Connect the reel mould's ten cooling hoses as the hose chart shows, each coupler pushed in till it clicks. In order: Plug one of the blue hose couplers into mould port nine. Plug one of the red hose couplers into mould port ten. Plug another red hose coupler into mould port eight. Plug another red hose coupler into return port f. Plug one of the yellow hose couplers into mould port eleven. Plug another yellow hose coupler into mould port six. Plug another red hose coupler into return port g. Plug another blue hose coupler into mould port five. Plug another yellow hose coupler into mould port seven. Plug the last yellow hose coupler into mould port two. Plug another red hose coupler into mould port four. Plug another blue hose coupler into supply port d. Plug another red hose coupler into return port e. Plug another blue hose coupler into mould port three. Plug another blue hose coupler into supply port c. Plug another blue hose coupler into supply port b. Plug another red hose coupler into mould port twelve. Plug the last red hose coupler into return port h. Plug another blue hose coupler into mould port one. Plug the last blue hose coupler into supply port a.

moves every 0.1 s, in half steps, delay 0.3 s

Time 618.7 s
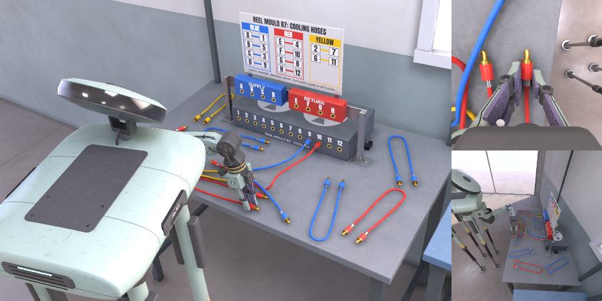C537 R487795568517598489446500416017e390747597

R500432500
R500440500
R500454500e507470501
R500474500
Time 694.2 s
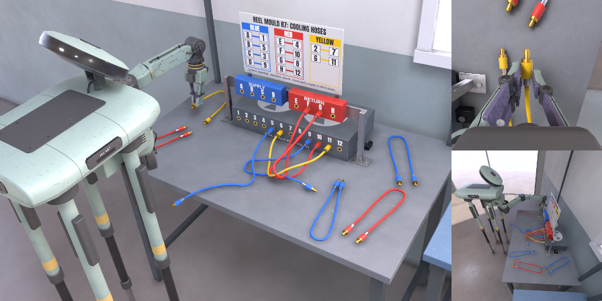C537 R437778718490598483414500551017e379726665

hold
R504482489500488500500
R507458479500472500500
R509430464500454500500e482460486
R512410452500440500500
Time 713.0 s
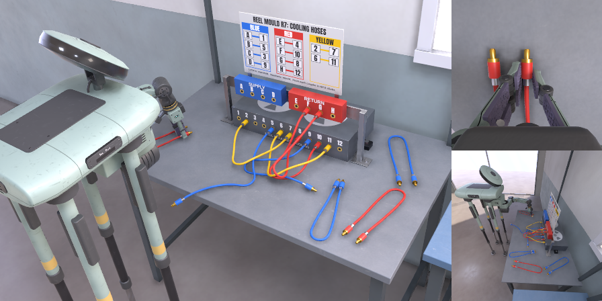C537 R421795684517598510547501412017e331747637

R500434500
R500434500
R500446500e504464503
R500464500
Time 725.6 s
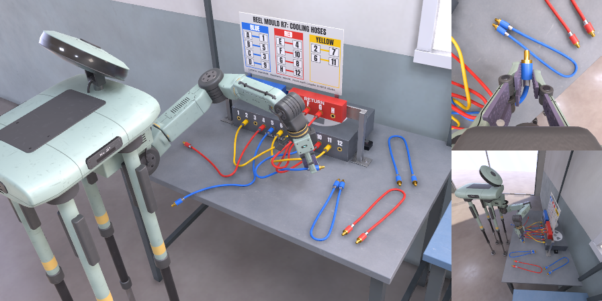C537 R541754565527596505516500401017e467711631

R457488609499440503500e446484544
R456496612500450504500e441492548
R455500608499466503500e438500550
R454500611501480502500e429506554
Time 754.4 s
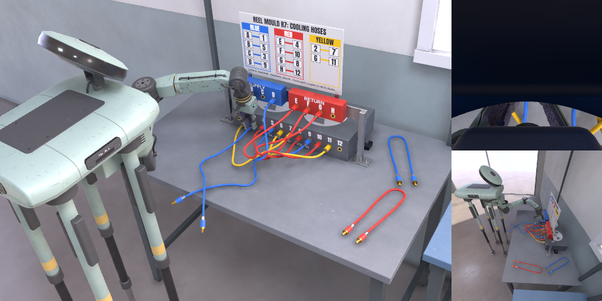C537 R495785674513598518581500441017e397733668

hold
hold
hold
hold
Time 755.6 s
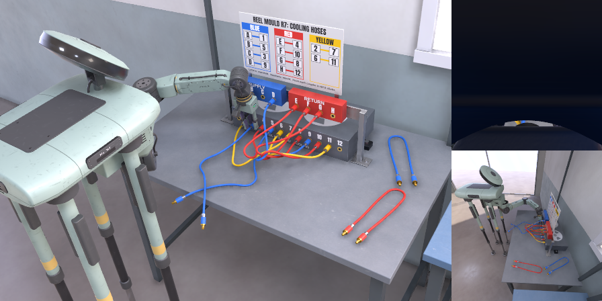C537 R495785674513598517581500441031e397734669

R499484498
R497466495
R485448478
R472440460e475466494
R460448444e468468493
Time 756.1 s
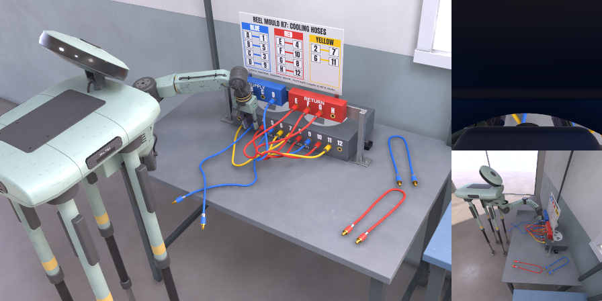C537 R495783674513598518581500441031e397733669

R456462437e463476493
R463476447
R474484464
R487492482
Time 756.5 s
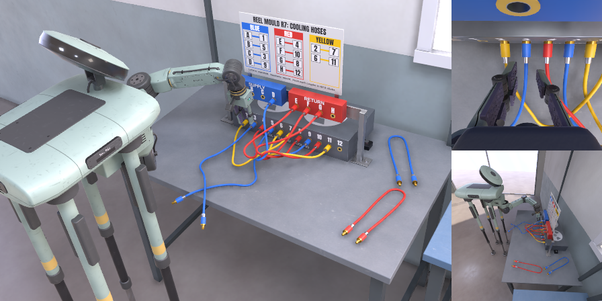C537 R489772666513597518581500441031e393727667

R496498495
hold
hold
hold
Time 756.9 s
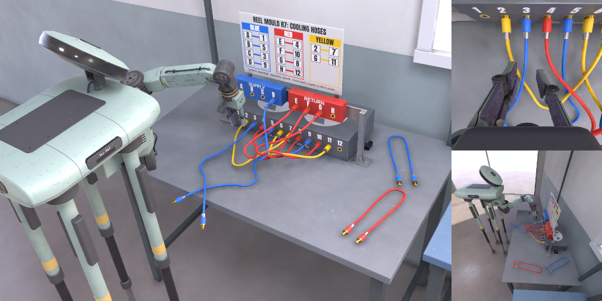C537 R483768658513597518581500441031e389725667

B499503500
B498508500
B497514500
B496519500
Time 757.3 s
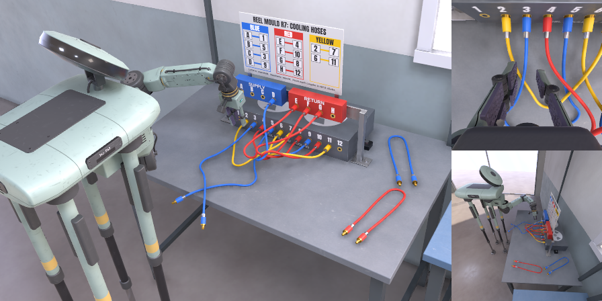C537 R483768658513598518581500441031e389725667

B496525500
B495530500
B494533500
B492537500
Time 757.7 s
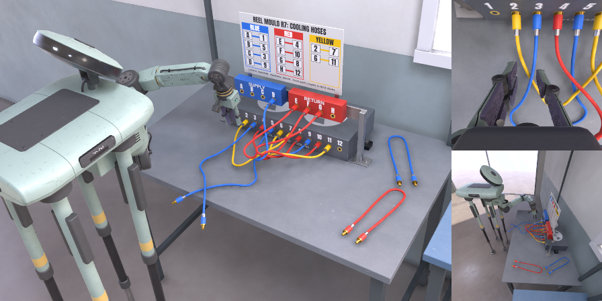C537 R477768660512598518581500441031e384725669

B492539499
B492541499
B492542500
B492542500
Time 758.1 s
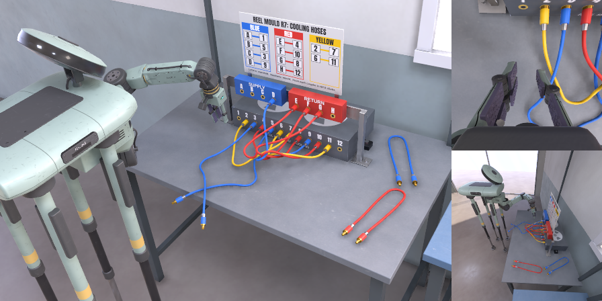C537 R463768667513598518581500441031e371725675

B492541500
B492540500
B493537500
B494535500
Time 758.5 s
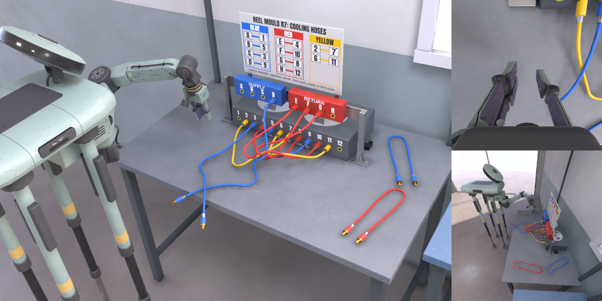C537 R446768674513598518581500441031e354725683

B494530500
B495526500
B496521499
B497516499
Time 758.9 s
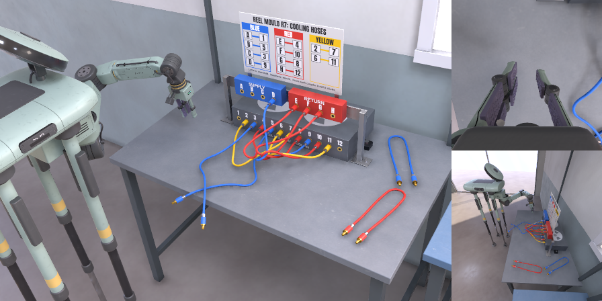C537 R432768682513598518581500441031e339725690

B498511500
hold
hold
hold
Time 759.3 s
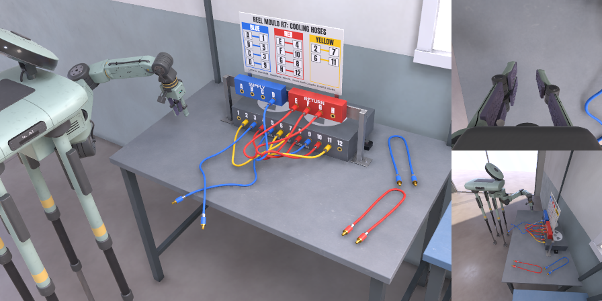C537 R424768685513598517581500441031e330725694

hold
hold
hold
hold
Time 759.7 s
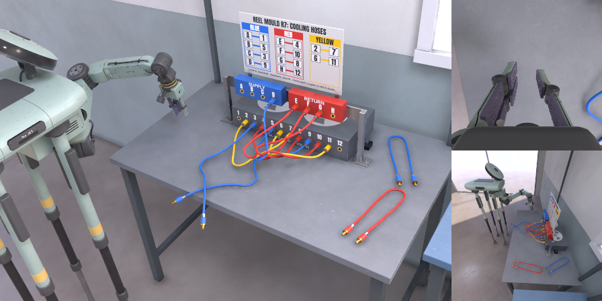C537 R424768685513598518581500441031e329725694

R504502480498512501500
R508506456497526504500
R515512430494542505500
R520514408493556508500
R521516397494566510500e555510504
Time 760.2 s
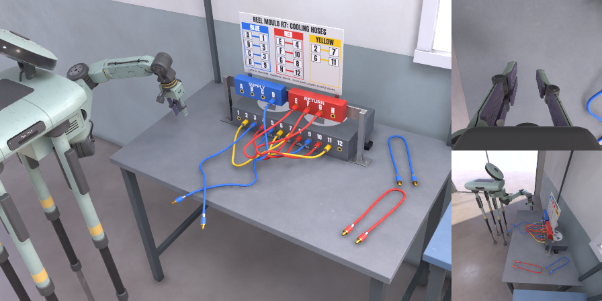C537 R424768684513598517579500438031e330725695

R521516392494568510500e565506502
R521516392494566512500e573506500
R522516394496566511500
R521516392497568512500
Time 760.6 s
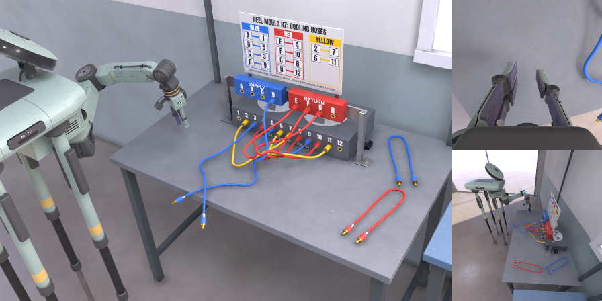C537 R428771665512599508549501413031e339728696

R520516395499566512500
R520516395502566513500
R521516392502566513500e611498462
R522516394503566512500e612492451
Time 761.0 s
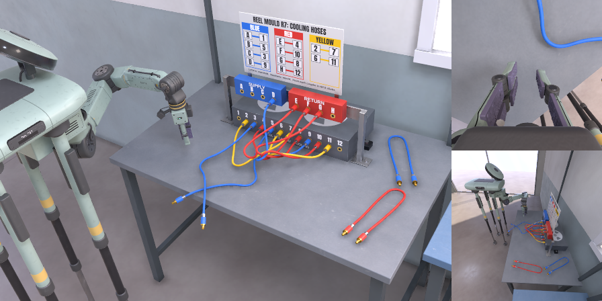C537 R432774642505600501500501400031e357729694

R521516397504566509500e606496444
R521516397506566508500e601480434
R521516397508564507500e594466424
R522514394508566507500e594470410
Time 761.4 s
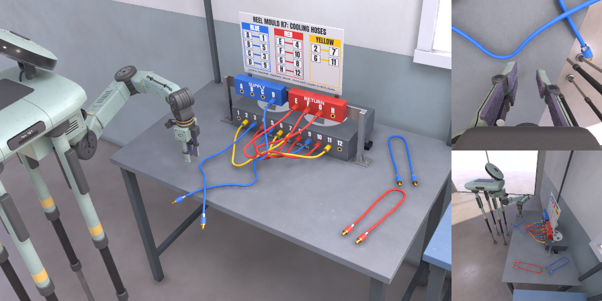C537 R436778619496600503452500412031e381729686

R523514396510566506500
R523516396509566505500
R521516397510566502500
R522522398509566500500e561502397
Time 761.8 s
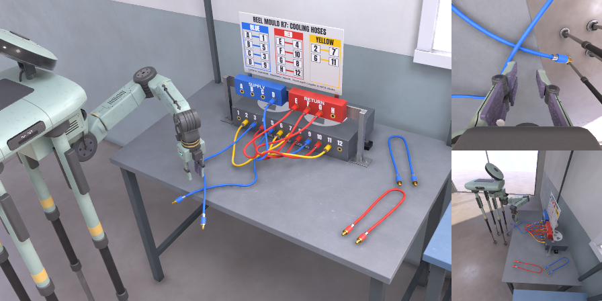C537 R441781596493599511416500446031e403724669

R520528408509558500500
R513536445506534499500
R505540478502516499500
R501526497
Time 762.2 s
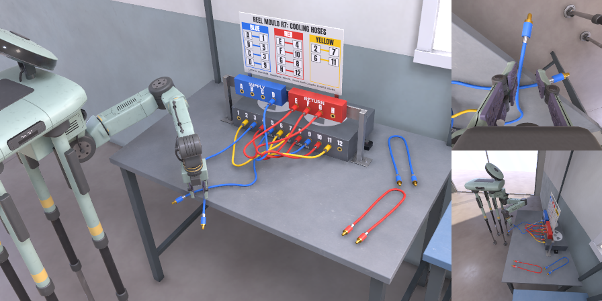C537 R445785573498598522400500494031e419724646

hold
hold
hold
R499518503497498499500
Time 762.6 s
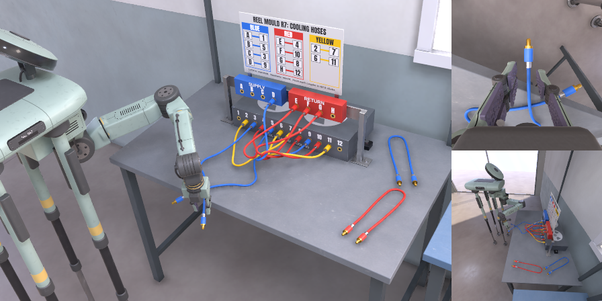C537 R447793565502597525401499511031e423728638

R498536505
R496548506497498499500
R497548504497498499500e500522509
R498542501e500512504
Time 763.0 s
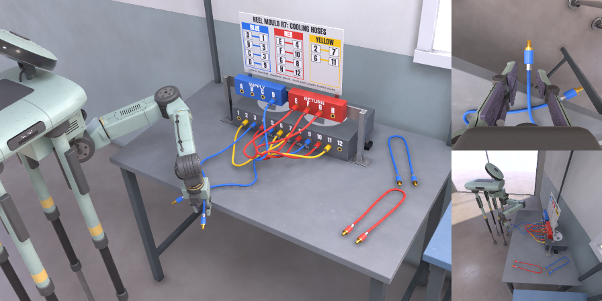C537 R447795566502597524400500510031e423729638

R498534501e502514499
R500518500e501512502
R500506500e500502500
hold
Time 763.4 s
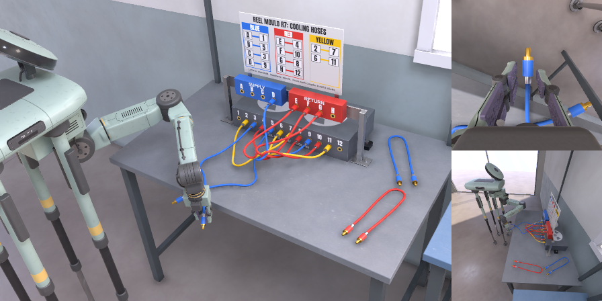C537 R446805566503597523400500509031e423733640

R500500500500500500470
hold
hold
hold
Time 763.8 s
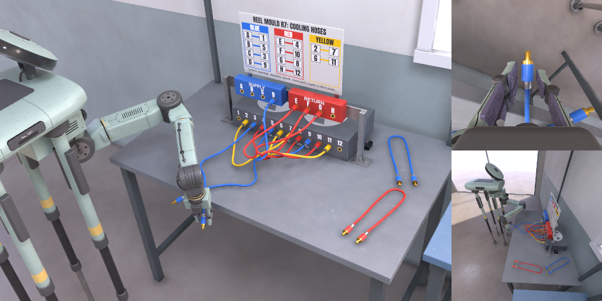C537 R446806566502597522400500509031e424734640

hold
hold
hold
hold
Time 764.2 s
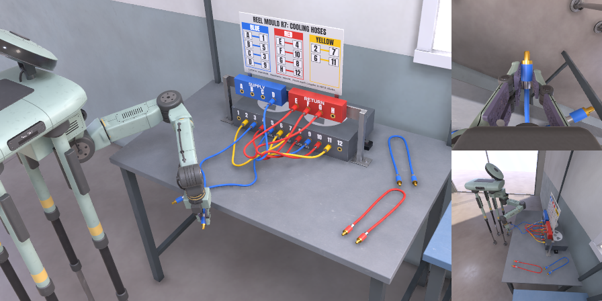C537 R446806566502597522400500509017e424734640

hold
hold
R500496500
R500482500
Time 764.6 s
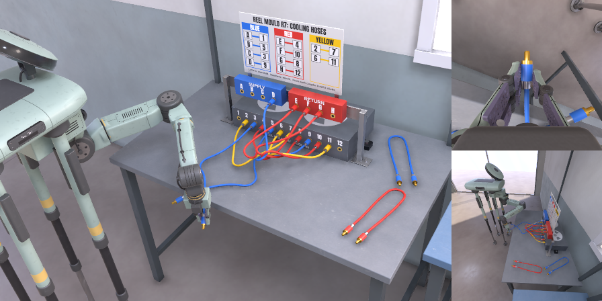C537 R446806566502597522400500509017e424734640

R500464500
R500444500
R500432500
R500436500e495462498
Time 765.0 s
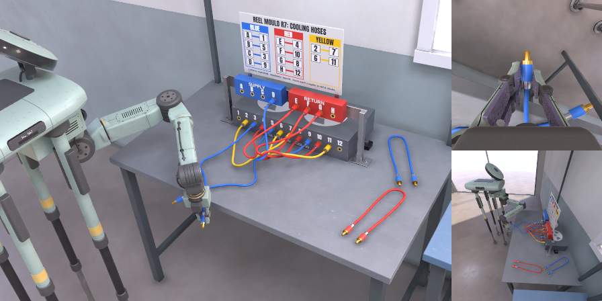C537 R446803567503597522400501509016e423734640

R500454500
R500474500
hold
hold
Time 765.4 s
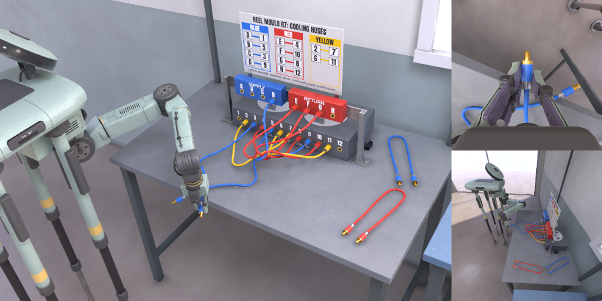C537 R446790567503597522400501509016e422727640

hold
hold
R504486509493488499500
R510470520482476500500
R516450534471464499500
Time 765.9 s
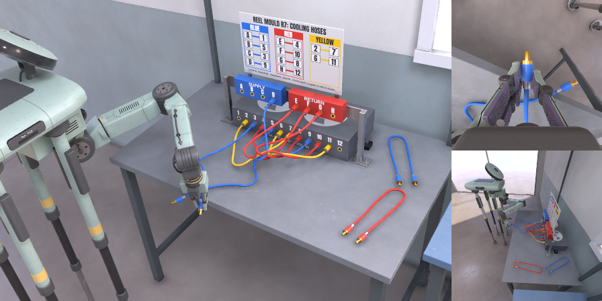C537 R446788567502597522400500509016e422726640

R521436543463454498500
R522428545459448493500e440504591
R522426545459444489500e432506590
R521426543461444483500e430504580
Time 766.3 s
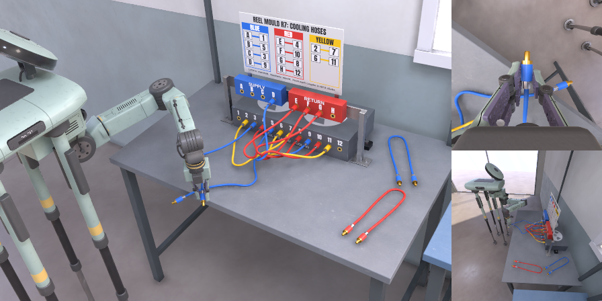C537 R449780572500600507401501488016e418726649

R523424542464442482500
R524416546481438487500
R529408551493432495500
R531416556500430500500e471428500
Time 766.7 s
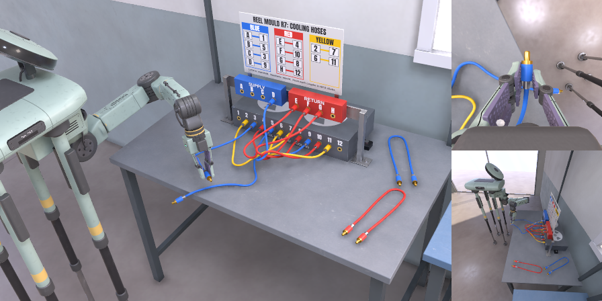C537 R454764581514597479414501449016e404727669

R534436566501430502500e471432499
R541460580502428499500e470446501
R547482593502428499500e475464503
R550496596500430500500e481474502
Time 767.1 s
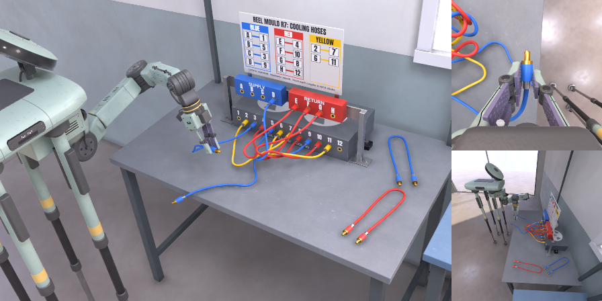C537 R460746593528595483450500414016e395718674

R555498600500428500500e492482497
R555500600502428499500e512504492
R556502597503430501500e521508488
R561502599503428501500e525496479
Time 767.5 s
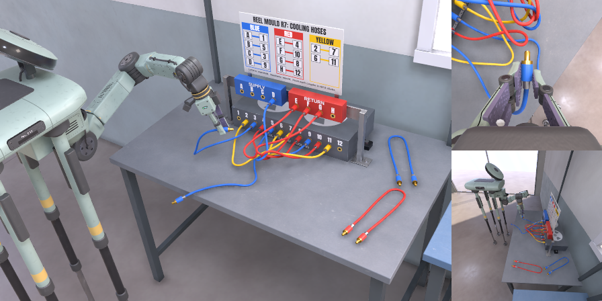C537 R471743613532595500501499400016e390709674

R564500600502428499500e529490473
R564500600502434499500e532494469
R560504598502444499500e536496465
R556516593502456499500
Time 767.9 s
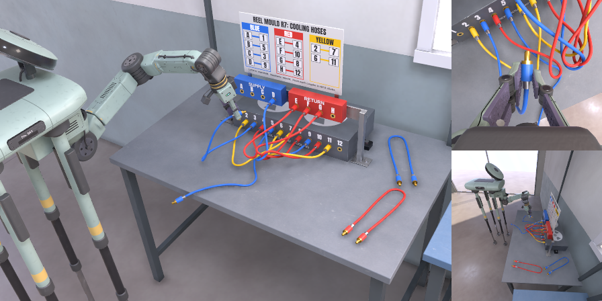C537 R484742634527595516552500415016e393709672

R546530578502474499500
R536540556502488499500
R524540531
R512526512
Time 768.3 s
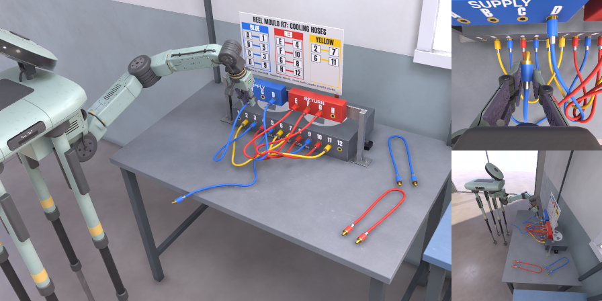C537 R496745655519595525580500440016e400709665

hold
hold
R502500508498500501500
R506502517
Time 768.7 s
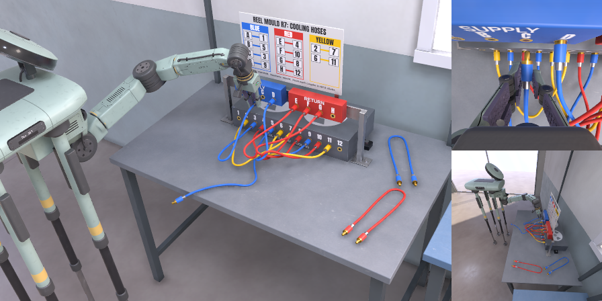C537 R501751661519595527582500443016e403714664

R510502520
R512500516
R512498516502500499500
R514498520504500498500
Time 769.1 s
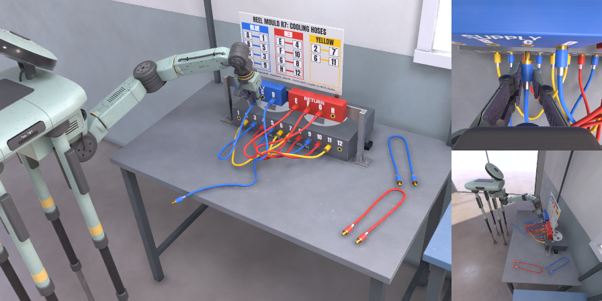C537 R501751663518595526582500443016e404714664

R516500523505500496500e505498496
R516500523505500496500e502494495
R515498522
R510498517
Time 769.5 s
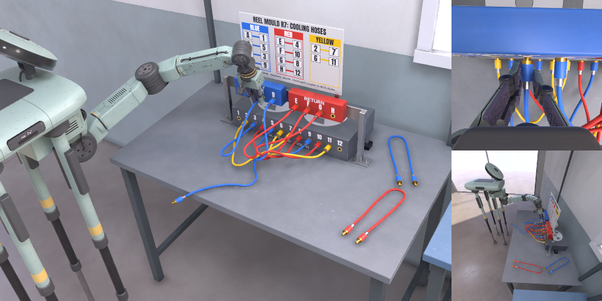C537 R504751666518595527582500443016e406715662

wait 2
R503500507501502497500
R500500500498502501514
R499500498
hold
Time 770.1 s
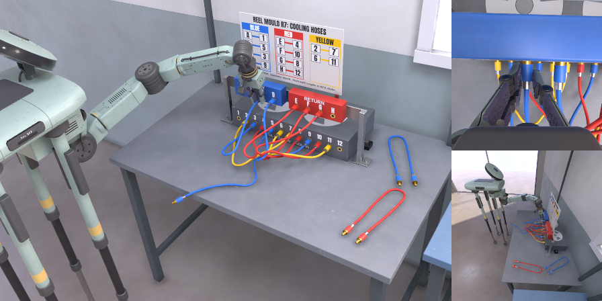C537 R504751667518595527582500443016e406715661

hold
R500496500
R499478498
R496458495500504500500
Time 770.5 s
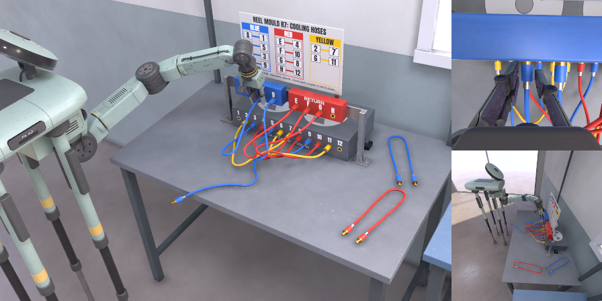C537 R504751667518595526582500443030e406715661

R481452478498526501500
R463458460496550502500
R452478450495562504500e450492548
R446494444496570506500e450498548
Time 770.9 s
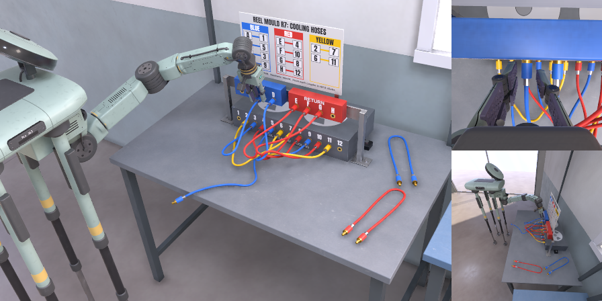C537 R504747667518595526581500442031e406713660

R447506441496572506500e458510542
R447512441495572507500e465518537
R448516443497572508500e473522531
R445520442499572507500e480528527
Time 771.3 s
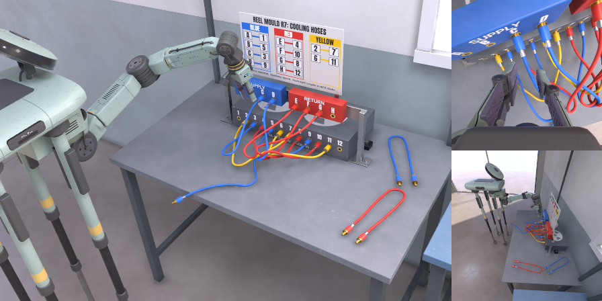C537 R495741657525596515550501413031e396711670

R446528444500572509500e484532523
R449532445500572509500e491534518
R449534445500572509500e494532514
R449536445502574508500e496530511
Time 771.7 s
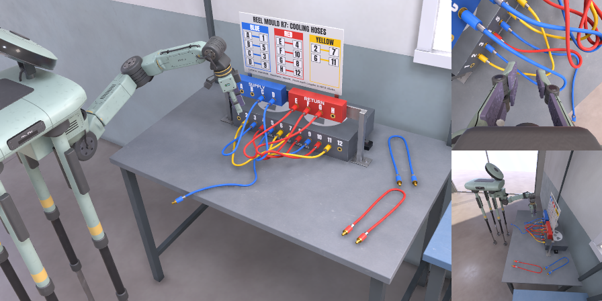C537 R483744644524597500498501400031e390715677

R451536448503572507500e500532509
R451536448503570507500e506530504
R449538449503572505500e506532504
R450538451504570505500e501512502
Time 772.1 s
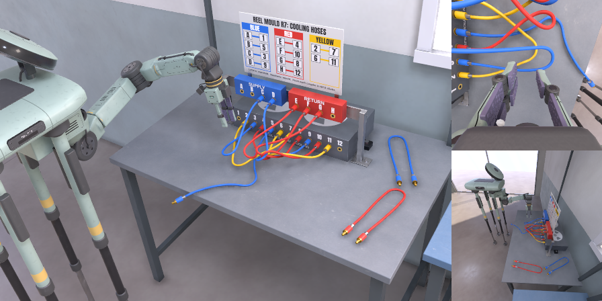C537 R472751632516598491447501415031e388722680

R450538451506570504500e498498501
R450538451506572504500e504502498
R451538453505570502500e510518497
R451538453505570502500e513524496
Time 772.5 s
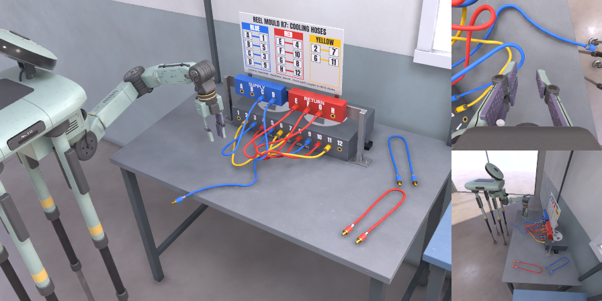C537 R461759622507599488411500454031e388727681

R451538453505570502500e512504492
R451538453506570499500e507488492
R451536455505570497500e510498493
R451538453505572497500e519512489
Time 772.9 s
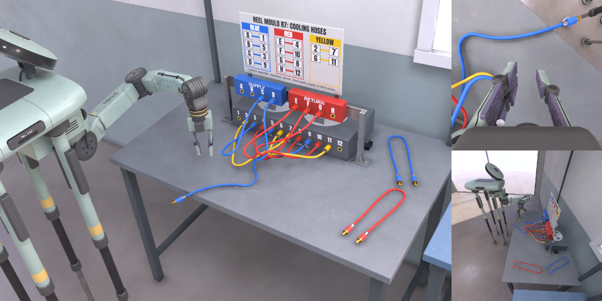C537 R450768611500600491400500506030e390729681

R451538453504570498500
R451536453504568498500
R451536455505568496500
R455536457503566496500e522518485
